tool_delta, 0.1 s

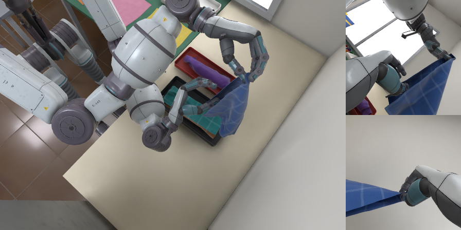R 196 550 309, 24 38 -89, 94 -31 12, 0, tips 20 53 151, 29 67 154, 6 67 153. L 137 738 346, 98 -11 18, 21 37 -91, 27, tips 22 -34 153, 30 -82 155, 6 -82 154. Base. Camera 1047, 0 94 34, 100 0 0

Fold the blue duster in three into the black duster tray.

R500500500t503512496i500491497m500497499 L495503498499500499500t500501500i500500500m500500500 B500500500
